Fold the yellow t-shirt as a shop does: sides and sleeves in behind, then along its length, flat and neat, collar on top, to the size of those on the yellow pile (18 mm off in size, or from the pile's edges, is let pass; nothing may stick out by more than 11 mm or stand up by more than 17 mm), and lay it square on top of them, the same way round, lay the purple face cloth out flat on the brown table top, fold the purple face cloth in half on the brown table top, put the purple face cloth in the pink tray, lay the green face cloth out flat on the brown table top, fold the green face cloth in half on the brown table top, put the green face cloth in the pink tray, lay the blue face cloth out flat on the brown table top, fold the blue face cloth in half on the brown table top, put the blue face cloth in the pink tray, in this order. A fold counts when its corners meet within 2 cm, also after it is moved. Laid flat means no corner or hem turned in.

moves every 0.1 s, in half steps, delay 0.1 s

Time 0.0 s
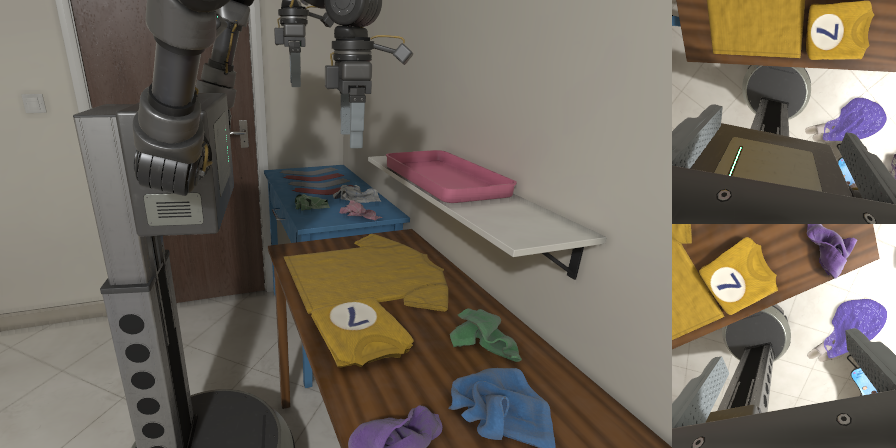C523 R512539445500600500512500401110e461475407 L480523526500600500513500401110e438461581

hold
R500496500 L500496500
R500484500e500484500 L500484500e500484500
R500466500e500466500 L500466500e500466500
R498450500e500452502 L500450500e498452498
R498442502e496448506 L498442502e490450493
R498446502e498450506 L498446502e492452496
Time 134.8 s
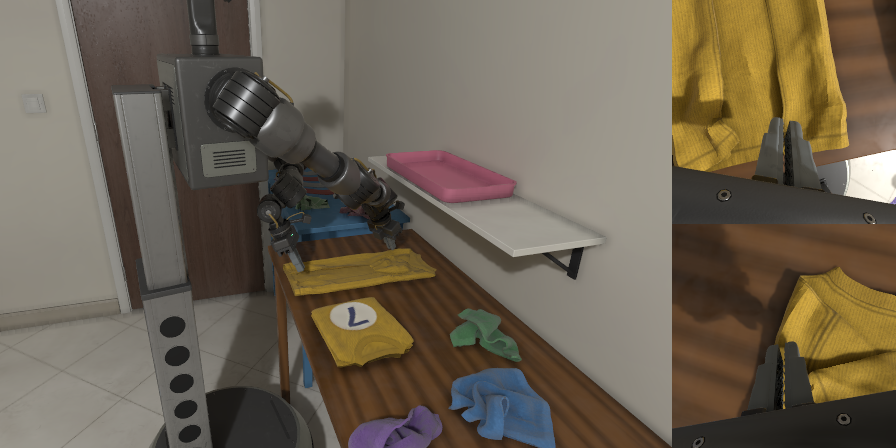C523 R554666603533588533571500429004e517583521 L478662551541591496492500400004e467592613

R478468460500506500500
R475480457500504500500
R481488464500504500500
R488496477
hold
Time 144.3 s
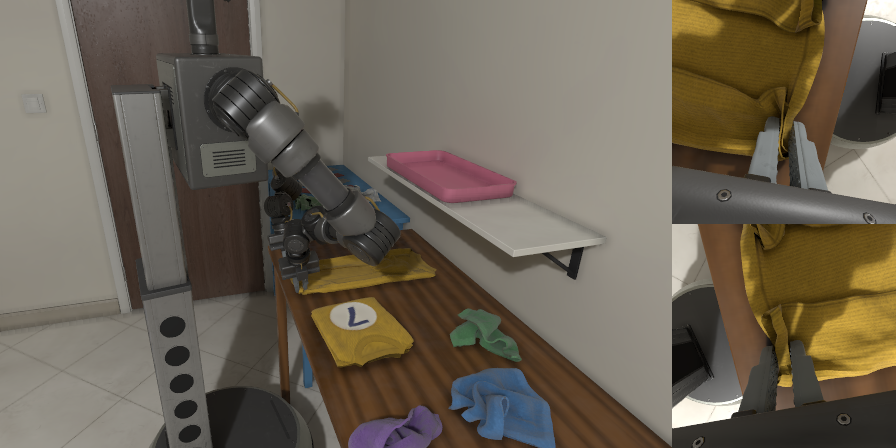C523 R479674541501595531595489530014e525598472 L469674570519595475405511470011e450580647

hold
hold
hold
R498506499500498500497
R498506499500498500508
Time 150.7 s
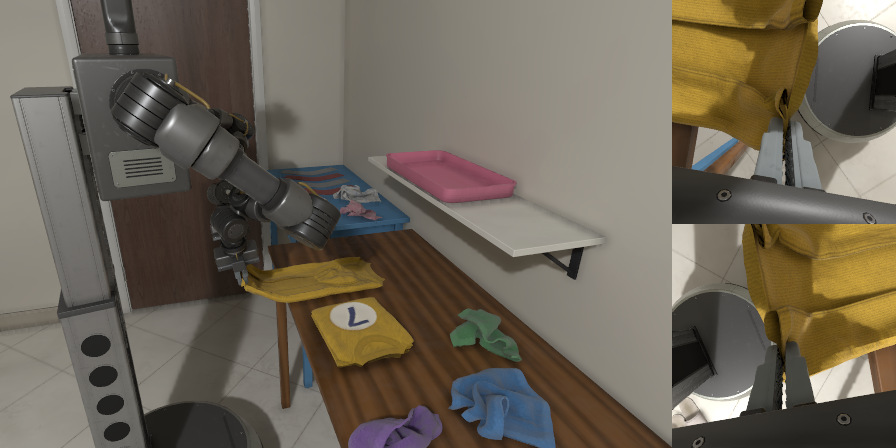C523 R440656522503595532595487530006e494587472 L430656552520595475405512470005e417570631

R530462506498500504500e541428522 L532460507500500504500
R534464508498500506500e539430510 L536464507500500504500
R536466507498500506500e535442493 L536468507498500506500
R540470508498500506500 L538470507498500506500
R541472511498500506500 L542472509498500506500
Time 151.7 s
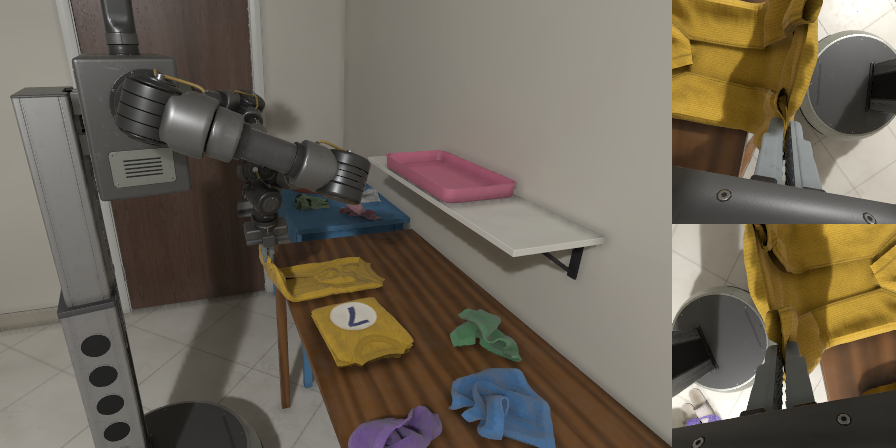C523 R459641527496595529595495530005e509563469 L448641556513595473405505470005e428550631

R545484511498500504500 L546484509498500504500
R542488509498500504500 L542488509500500504500
R538490507498500504500 L537490509
R528494505 L528494505499500502500e512484492
R520496504499500502500 L520496504499500502500e508486497
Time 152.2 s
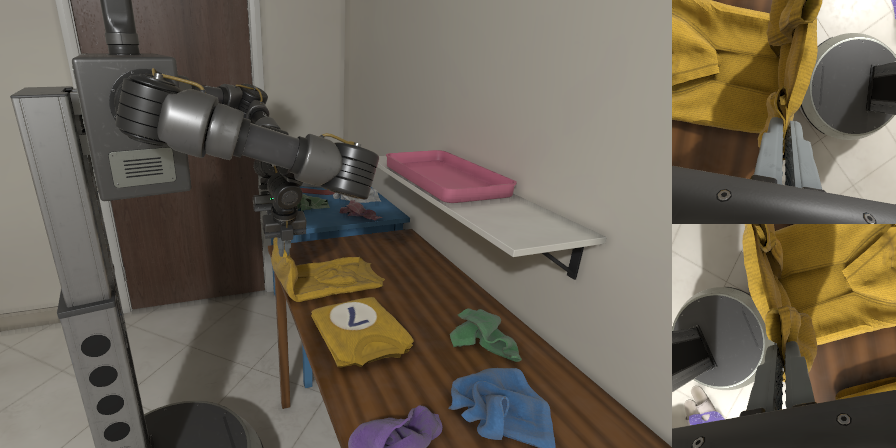C523 R469637529492596528595499530005e512558463 L459637559510596473405501470005e431546630

R510498502 L510498502
hold
hold
hold
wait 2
B503500500
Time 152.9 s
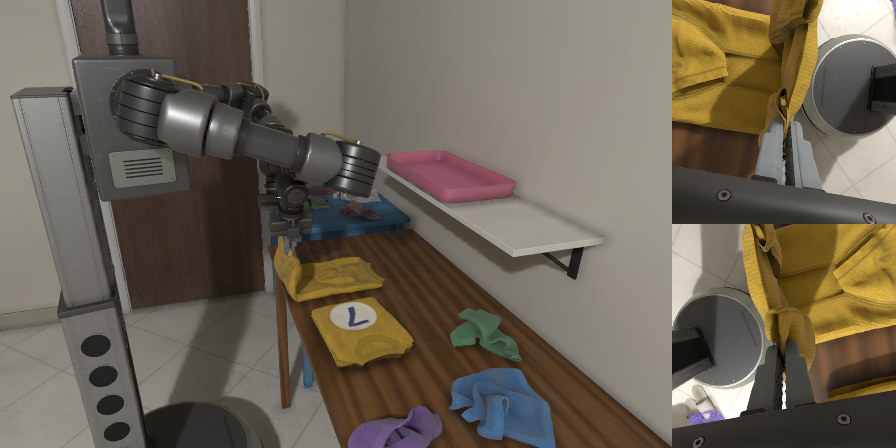C523 R472637530491596528595500530005e513557462 L462637559509596472405500470005e432544629

B515500500
B531500500
B544500501
B551500501
B551500501
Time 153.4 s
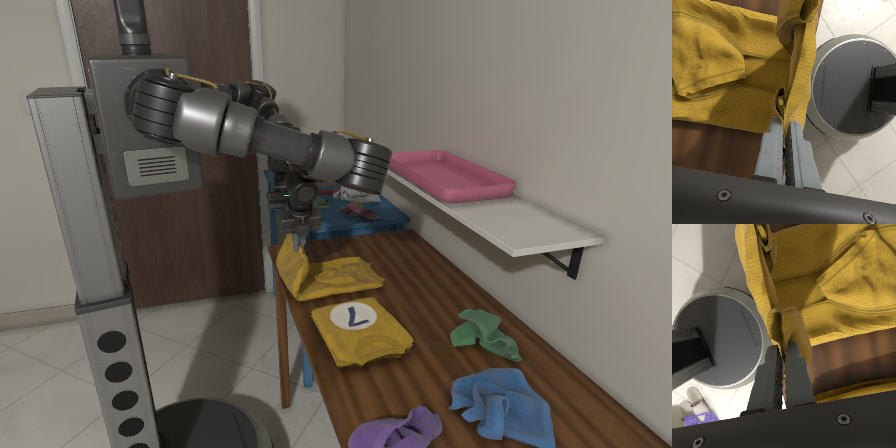C523 R484637536492596528595500530005e528557469 L474637565509596473405501470005e447544637

B543500500
L493496497500500500500 B529500500
B513500500
hold
hold
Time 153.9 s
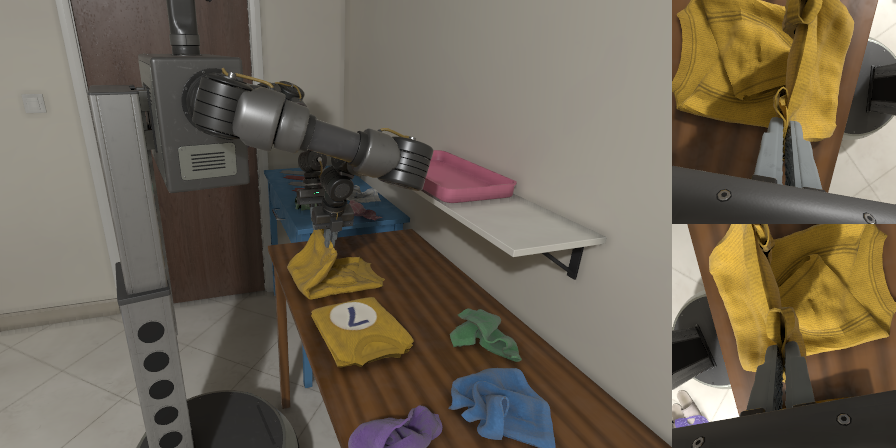C523 R500637544491596528595501530005e540557476 L490637573508596472405499470005e459544643

hold
hold
hold
hold
hold
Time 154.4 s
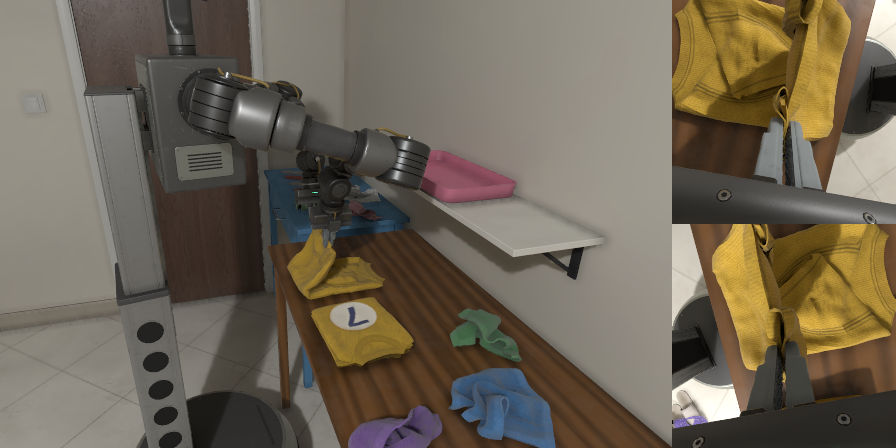C523 R499637543491596528595500530005e540557475 L489637573509596472405500470005e459544642

hold
hold
hold
hold
hold
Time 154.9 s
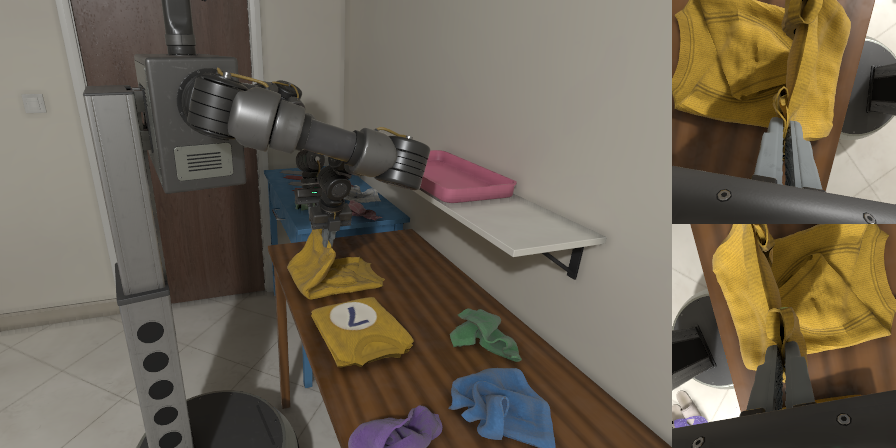C523 R499637543491596528595500530005e540557475 L489637573509596472405500470005e459544642

hold
hold
R504502502 L504502502
R509504504 L510504502
R516506504499500502500 L517506505499500502500
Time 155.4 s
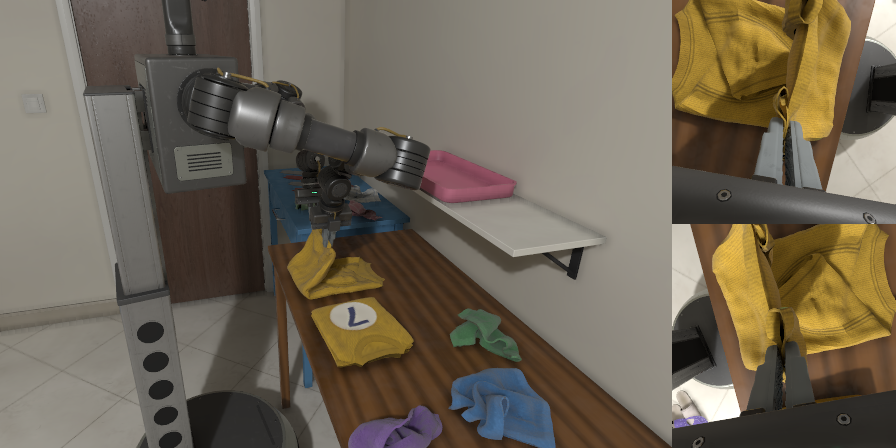C523 R499637543491596528595500530005e540557475 L489637573509596472405500470005e459544642

R520508504 L523508507
R526512506499500502500 L529512508499500502500
R529516508499500502500 L533516510498500504500
R531518509498500504500 L537518511
R533520510 L537518511499500502500
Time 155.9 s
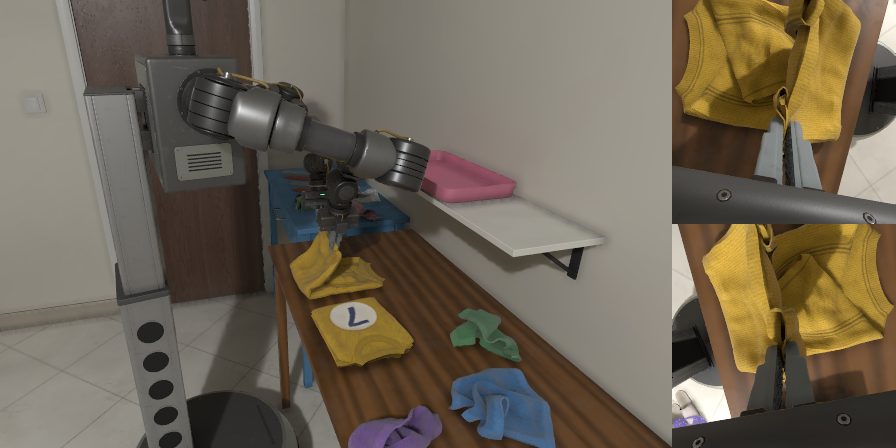C523 R504639545490596527595501530005e540558474 L495640575507596471405498470005e460545641

R531522509500500504500 L537520509499500502500
R531522509 L537522511498500504500
R529522508498500504500 L535524510
R529524508 L533524510498500504500
R529526508498500504500 L533526510
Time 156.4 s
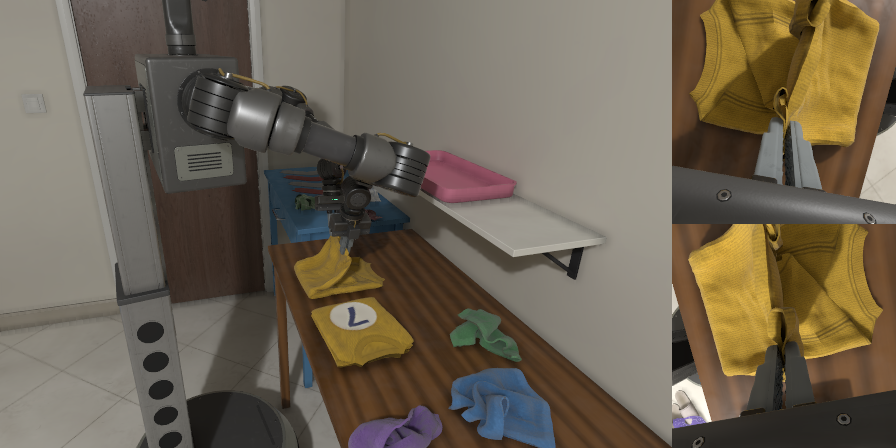C523 R512645547487596527595505530005e539560473 L504645577505595470405495470005e463548636

R529526508 L533526510500500504500
R529528508498500504500 L531528509
R526530506 L530528506498500504500
R524530506500502504500 L527530507498498504500
R524532506 L527532507
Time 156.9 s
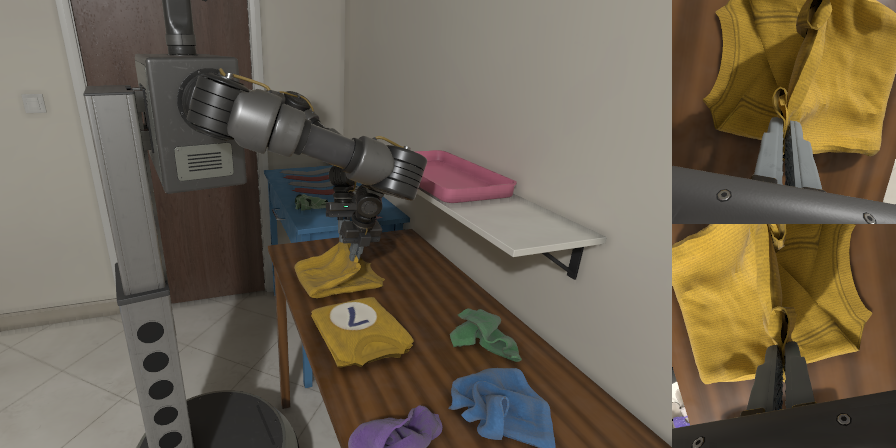C523 R519652549484595525595508530005e538563475 L512652579502595470405492471005e467552630

R524534506498500504500 L525534508500500504500
R522534505498500504500 L524536506
R519534506498500506500 L522534505498500504500
R517534505 L517536505498500504500
R516532504498500504500 L515532506498500504500
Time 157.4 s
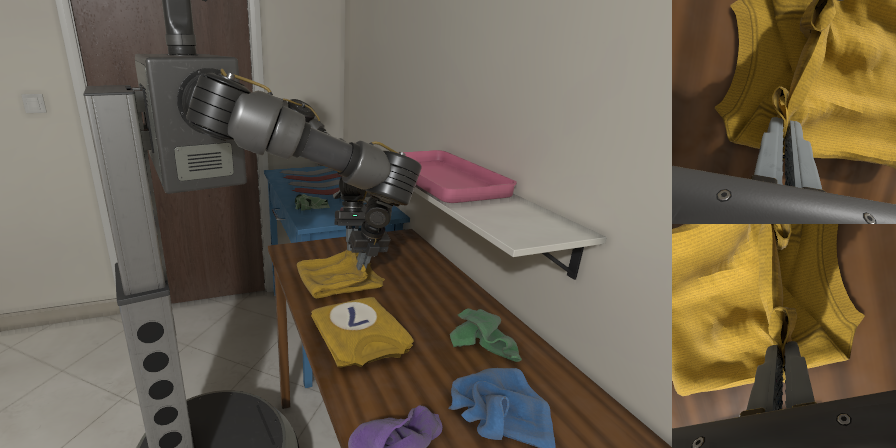C523 R525660550481595525595512529005e536567478 L518660581499595469405489470005e471558620

R512528503 L514528504
R508520501 L510520502499500502500
R506514500499500502500 L506512500
L502506501
hold
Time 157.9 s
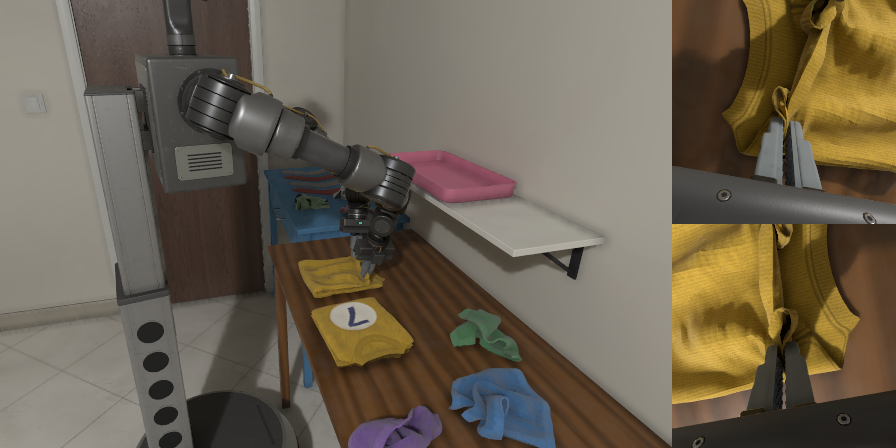C523 R528667551479595524595514529005e533569482 L521666582497595468405487471005e473563612

hold
R500500500 L500500500499500502500
hold
hold
hold
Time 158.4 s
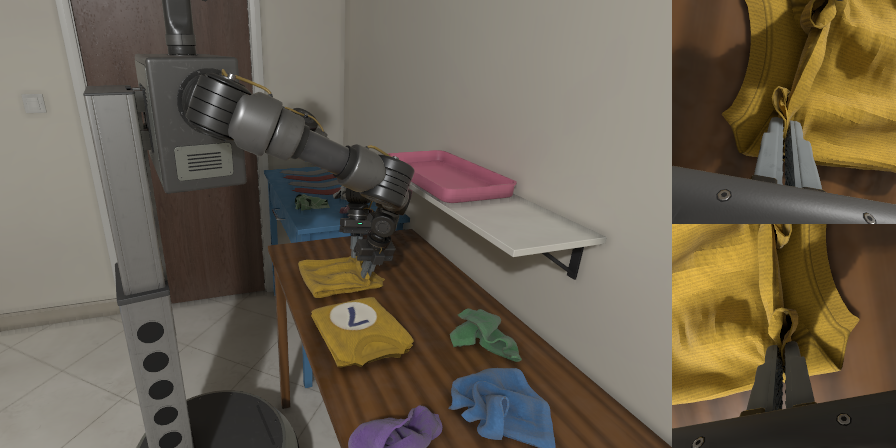C523 R528667551479595524595514529005e533570483 L522667582496595468405486471005e473563610

R500500500500500500517 L498500499500500500517
hold
hold
hold
hold
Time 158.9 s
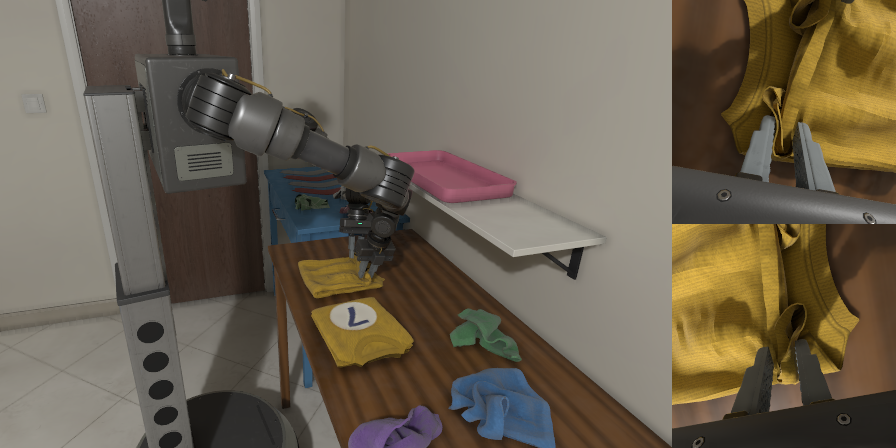C523 R528667551479595524595514529022e533570483 L521667582496595468405486471022e473563611

hold
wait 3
R500498500502500496500 L502498501502500496500
R504498502502500494500e504492495 L504498502502500494500
R507498503504500491500 L507498503504500491500
R511498505505500487500 L509500504505500487500
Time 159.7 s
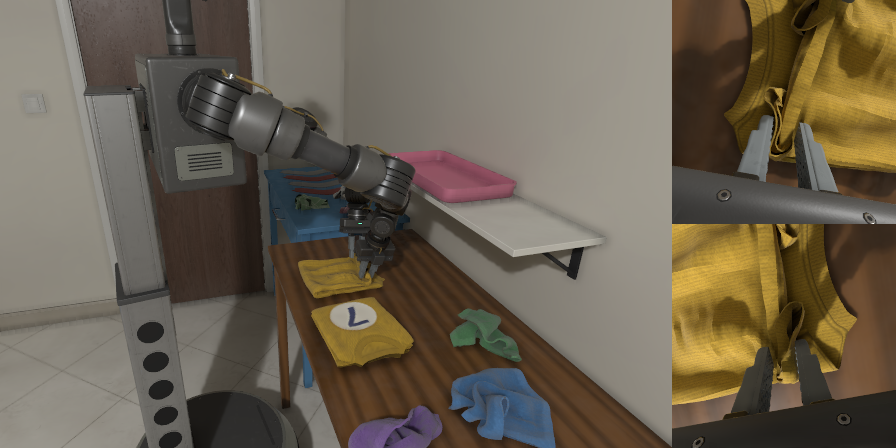C523 R529667551481595525595511529022e533569482 L522667582498595469405489471022e473563612

R512500503504500484500 L513500505506500485500
R514500504504500484500 L516500504505500483500
R517502507505500483500 L517502505505500483500
R519504506505500483500 L519504506504500484500e492498514
R517504505504500484500 L519504506504500484500e498498510
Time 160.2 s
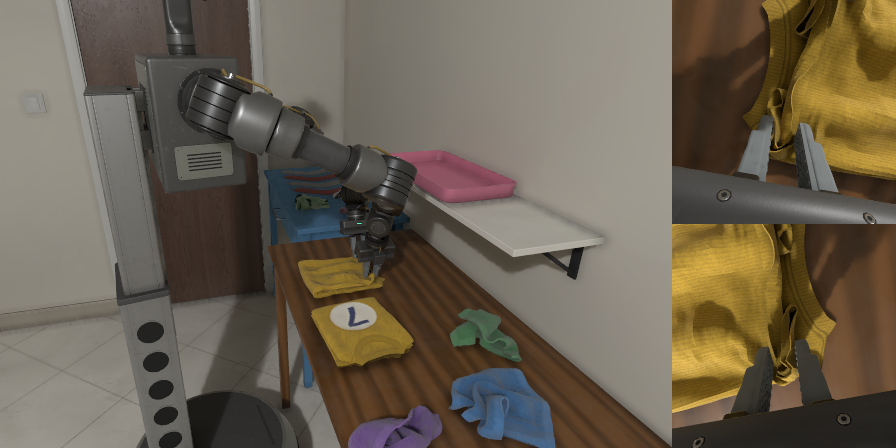C523 R532667553494596529595497530022e534569480 L526667583511596473405503470022e470563617

R520504504504500484500 L519504506504498484500
R519506506505500487500 L519506506504498486500
R517506507505500489500 L517506505505500489500
R515506506504500491500 L515506506504500491500
R512506503501500492500 L509506504503500493500
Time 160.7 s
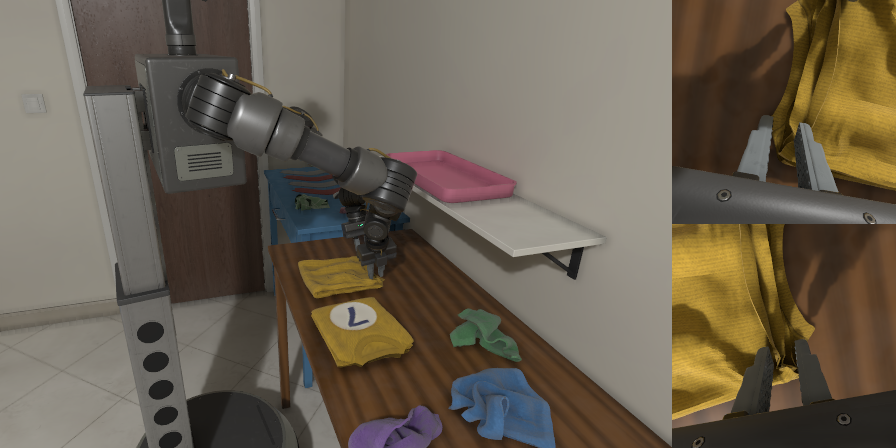C523 R537668554504595532594486529022e534570478 L530668585522595477406515470022e470563619

L506502502
R502500501501500498500
hold
R500500500
hold
L500500500
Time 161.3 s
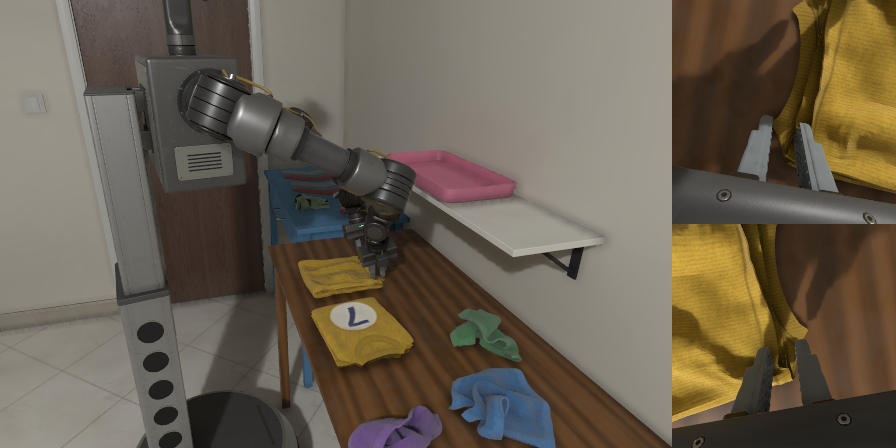C523 R538669554507594533594482529022e534571478 L531669585524594478406517470022e469564619

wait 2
R496488498501500498500 L498490499499500497500
R495474496 L496474500500502496500
R491458490502500496500 L488458503
R485448485 L478448506502500496500
R476446479500500500500e519466475 L469448506500500500500
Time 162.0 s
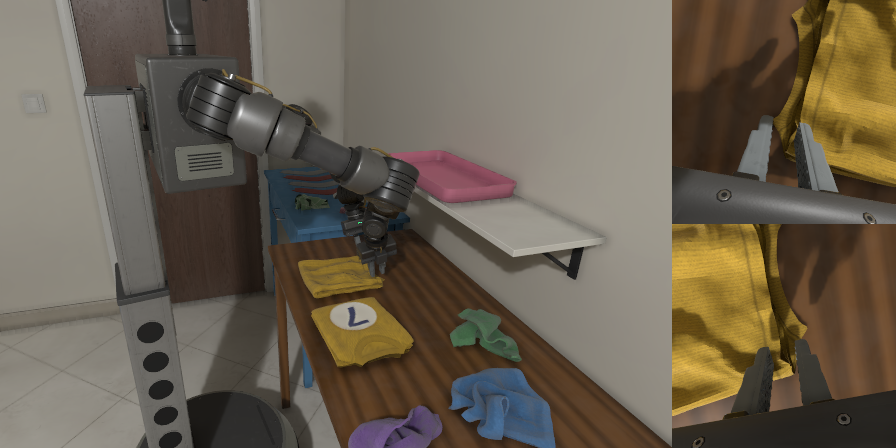C523 R537665553509594534594481529022e535569476 L530665585526594477406519471022e468561623

R470450472498500504500 L460452507498500504500
R464458467498500506500 L451458508498500506500
R461466464497500507500 L448464506498500506500
R464474467 L450474505498500506500
R470482472498500506500 L459484504498500506500e485480524
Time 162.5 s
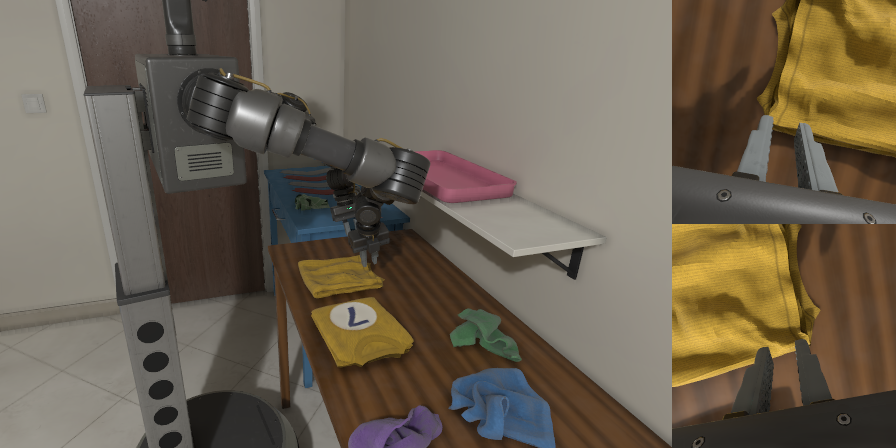C523 R529653547506594533594484529022e539562468 L520653587524594477406517470022e463553635

R482492481 L472492504
R492498492
hold
hold
hold
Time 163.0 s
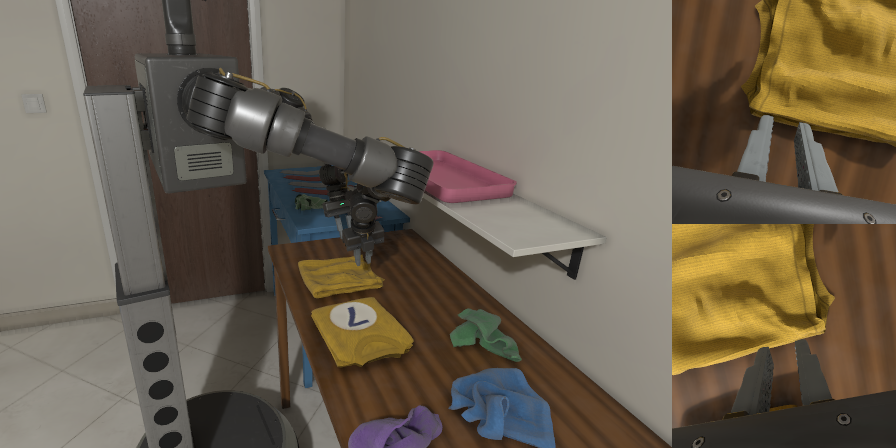C523 R525651543504595532595486529022e539561465 L514651588522595476406514470022e461550639

R498496499 L500496500
R498484499e500484500 L500486500e500486500
R500468500e500468500 L500468500e500468500
R500452500e500452500 L500452500e500454500
R498444499e503446499 L498444499e499448502
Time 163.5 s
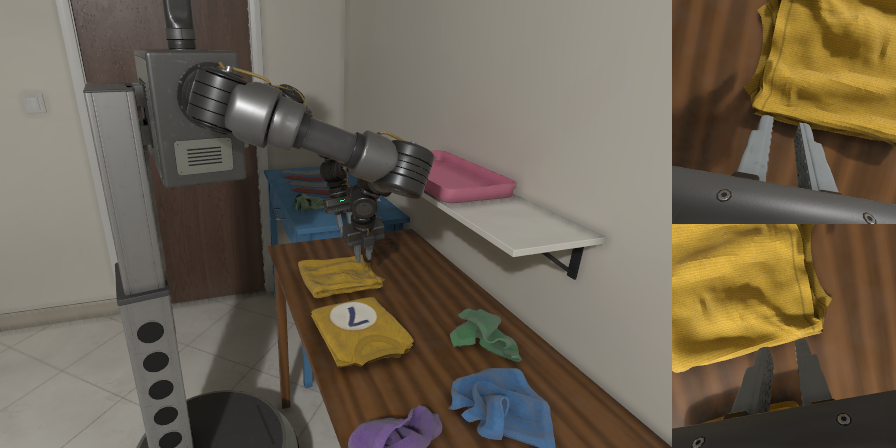C523 R525646543504595532595486529022e540558465 L515647588522595476406514470022e461547639

R500440500e503444499 L498440499e499446502
R500446500e503448499 L500444500e499448502
R500458500e500456500 L502456501e501456498
R500474500e497468501 L500474500e502468496
hold
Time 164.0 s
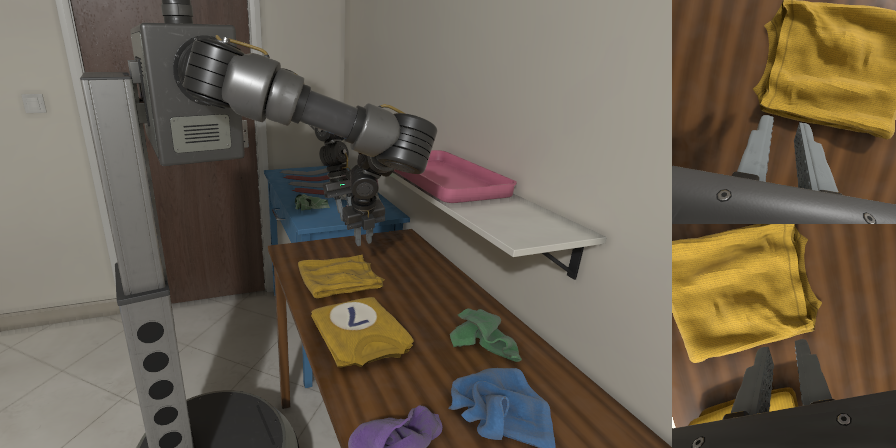C523 R525634543504595532595486529022e540545465 L515634588522595476406514470022e461534639

L500500500
hold
hold
hold
hold
B500500504
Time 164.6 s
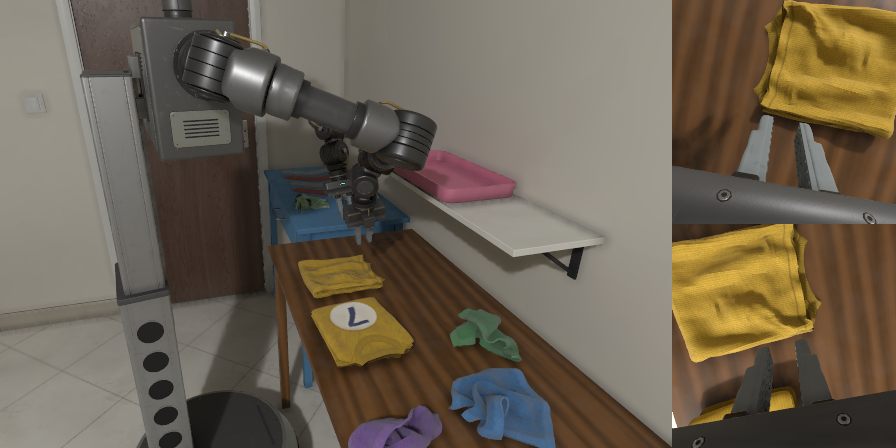C523 R525633543504595532595486529022e540544466 L515633588522595476406514470022e461533639

B500500510
B500500518
B500500526
R498500504 L497500503 B500500534
B500500540
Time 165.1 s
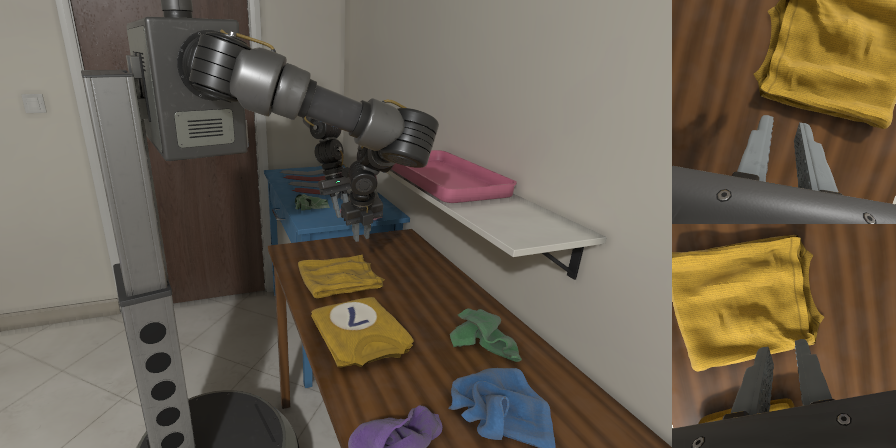C523 R523633550502595532593486535022e542543472 L510633594523595477408514465022e455533641

B500500546
B500500553
R500498500500498500500 B500500558
R499498502 L499498502 B500500564
B500500569
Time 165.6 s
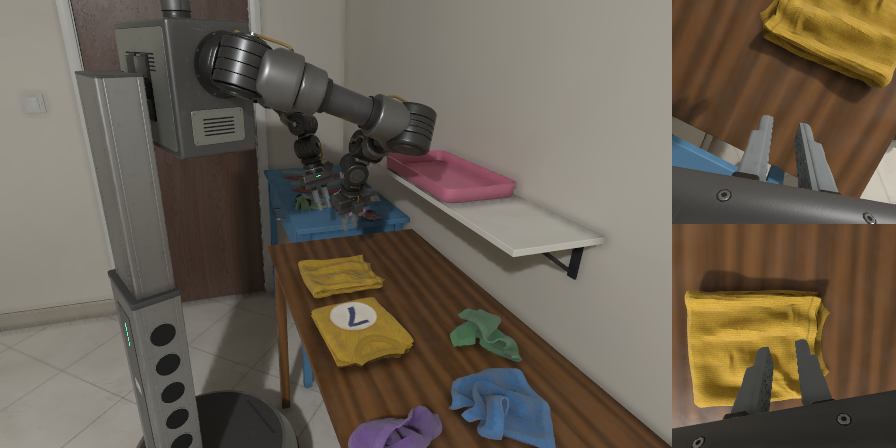C523 R514633571496595532584486553022e546544497 L492633612527595482416514448022e430533648

B500500574
R497500500 L497500500 B500500577
B500500579
B500500582
B500500584
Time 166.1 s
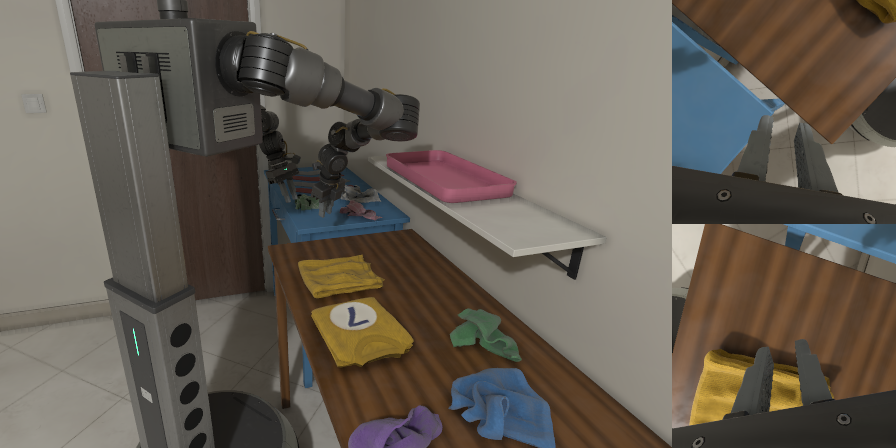C523 R492633599487595529566486574022e545544536 L460633633531595490434514426022e392532650

B500500586
B500500587
B500500585
B500500585
B500500584
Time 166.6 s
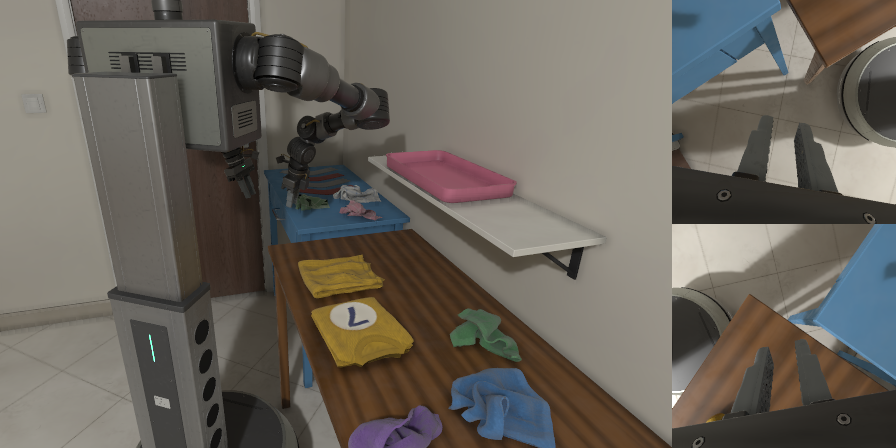C523 R460633622478595524539486591022e530544578 L419633644533595501460514409022e350532638

B500500582
B500500577
B500500574
B500500571
B500500567
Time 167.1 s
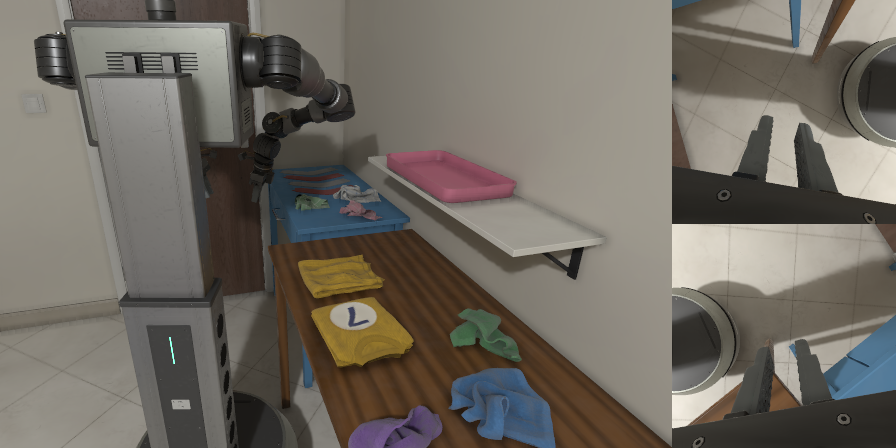C523 R426633633473595516512486598022e505544611 L381633642531595510488514402022e315532616

B500500560
B500500553
B500500548
B500500542
R504500501 L502500500 B500500535
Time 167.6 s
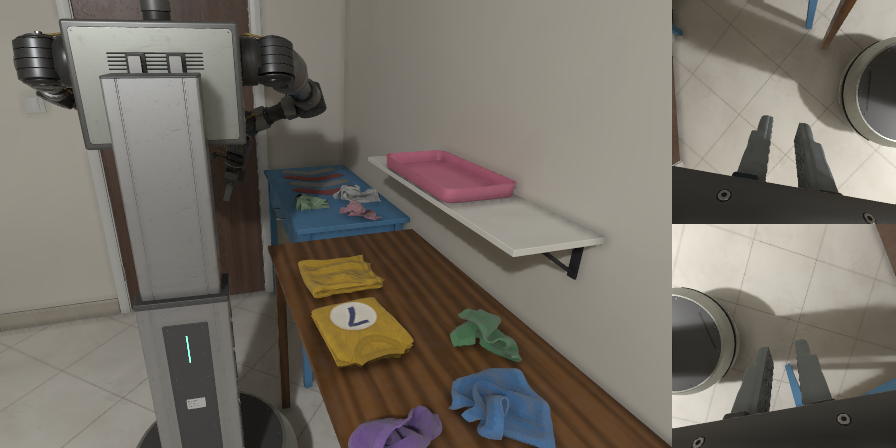C523 R401633635470595511491486599022e481544631 L354633634528595516508514401022e294532594

L502500500 B500500527
B500500520
B500500514
R502500499500502500500 L504500501
B494500501
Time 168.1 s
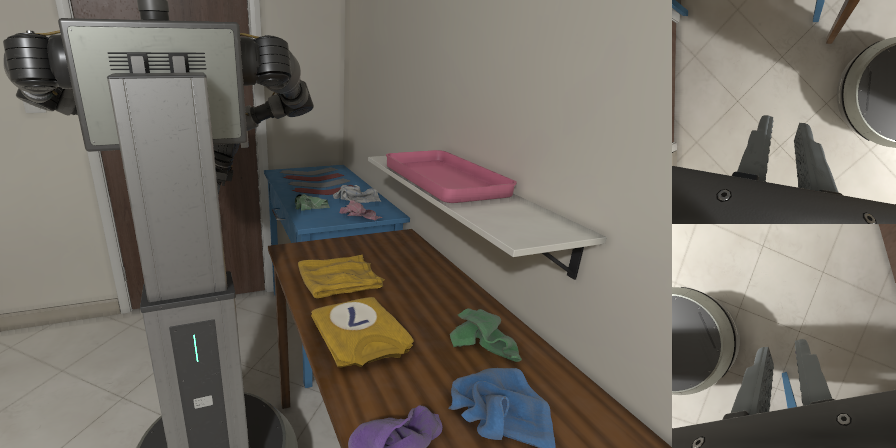C523 R391633634469595508483486598022e469544637 L344633629527595519517514402022e287533583

B482500499
B467500499
L503492490 B455500499
R504492486 B447500499
B439500499
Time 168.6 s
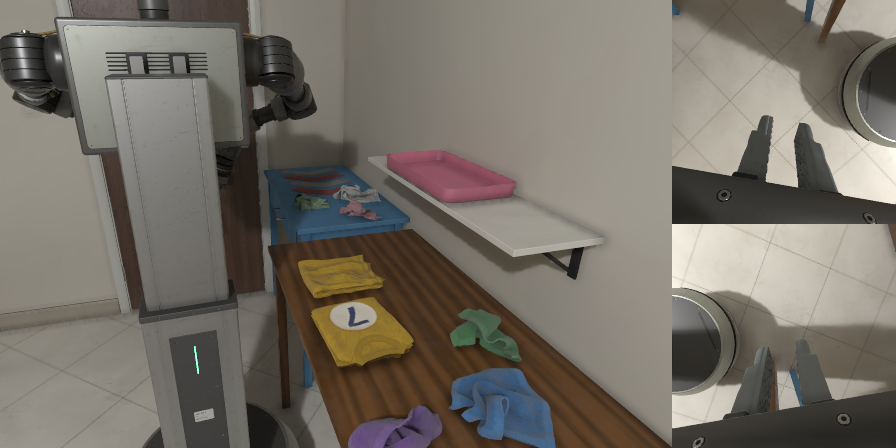C523 R396634621469595508484487598022e473544626 L350634616527595518516514402022e291533572

B437500499
B438500499
L498504506 B443500500
B450500500
R499500502 B461500500
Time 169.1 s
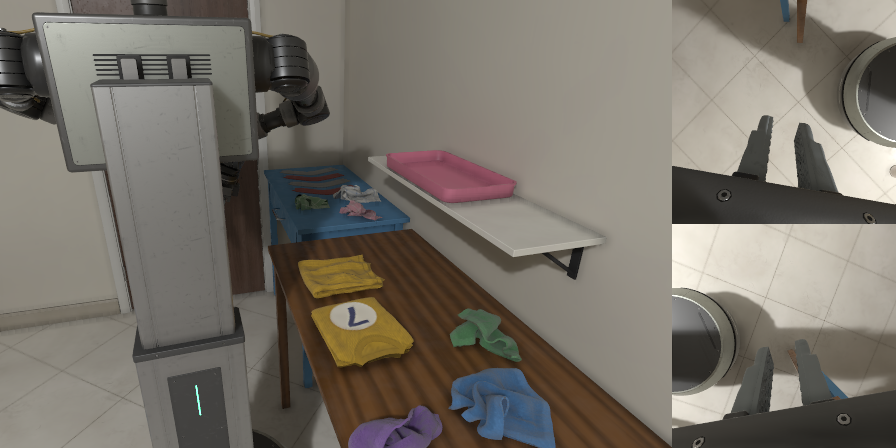C523 R407633589469595508484486598022e484544595 L360633585527595518516514402022e301533541

B473500499
B487500499
B497500497
B501500490
B501500480
